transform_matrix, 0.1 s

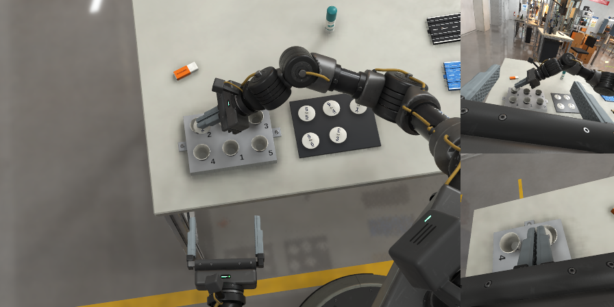R 656 -219 79, 61 48 -63, 61 -79 0, 2. L 441 16 334, 52 -85 -7, -86 -51 -4, 110. Camera 208 252 1642, 21 -26 -94, -87 -49 -6
right matrix: 0.501 0.613 0.611 0.656 0.386 -0.790 0.476 -0.219 0.775 -0.002 -0.633 0.079; gripper: 0.002
left matrix: 0.006 -0.857 0.516 0.441 -0.079 -0.515 -0.854 0.016 0.997 -0.036 -0.071 0.334; gripper: 0.110

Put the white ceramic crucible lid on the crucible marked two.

right matrix: 0.500 0.611 0.614 0.669 0.385 -0.792 0.474 -0.221 0.775 0.000 -0.631 0.071; gripper: 0.004
left matrix: 0.005 -0.857 0.516 0.441 -0.079 -0.514 -0.854 0.015 0.997 -0.036 -0.070 0.335
